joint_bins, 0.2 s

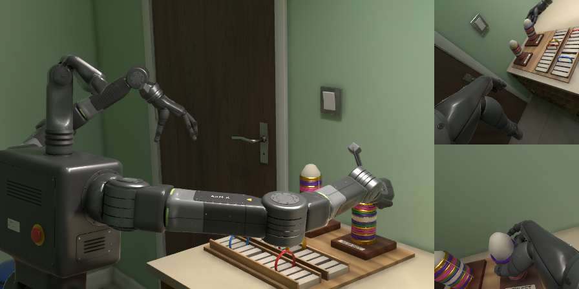R joints 86 58 -77 59 -68 29 -144, 719 -426 171, 47 70 -54, 84 -54 2, 48, tips 14 4 124, 16 90 125, 7 45 63, -10 43 56, -22 42 51. L joints 105 39 -66 84 91 -83 4, 565 154 295, 0 0 -100, -73 68 0, 96, tips 15 12 123, 21 -106 124, 4 -106 125, -13 -107 122, -28 -104 102. Torso joints 216. Base. Camera -743 -1186 691, 73 65 -22, 66 -75 -3

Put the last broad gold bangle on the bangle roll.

128 128 128 128 128 128 128 138 129 128 128 128 127 128 128 127 131 128 127 132 128 127 132 128 128 128 128 128 128 128 255 128 128 128 128 128 128 128 128 128 128 128 128 128 128 128 128 128 128 128
